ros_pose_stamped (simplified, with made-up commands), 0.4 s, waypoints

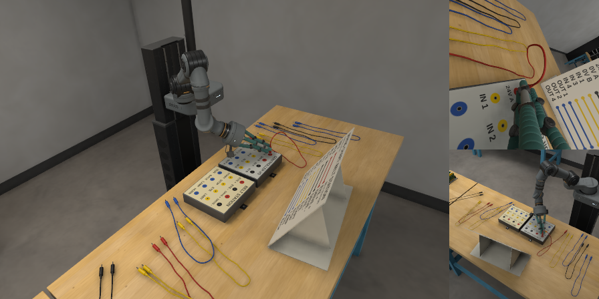R 595 -118 79, 66 56 -51, 40 32 86, 13. Base. Camera 1135 -1095 832, -52 65 -56, 80 59 -5
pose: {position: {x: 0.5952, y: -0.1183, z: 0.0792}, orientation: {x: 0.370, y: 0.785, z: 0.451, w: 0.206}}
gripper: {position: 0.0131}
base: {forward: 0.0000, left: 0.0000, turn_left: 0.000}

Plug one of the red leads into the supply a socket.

pose: {position: {x: 0.5951, y: -0.1182, z: 0.0756}, orientation: {x: 0.370, y: 0.786, z: 0.451, w: 0.205}}
gripper: {position: 0.0000}
base: {forward: 0.0000, left: -0.0001, turn_left: 0.000}
